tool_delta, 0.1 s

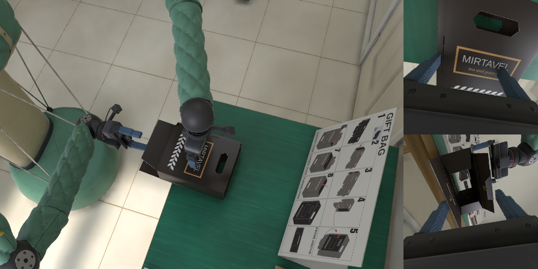R -231 1131 480, 92 -17 -34, -16 -98 6, 90. L -46 1080 436, 0 100 -2, -34 -2 -94, 110. Base. Camera 1969, -4 91 41, 100 4 0

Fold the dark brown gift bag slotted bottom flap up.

R500513522500500500500 L499499509500500500501 B500500500
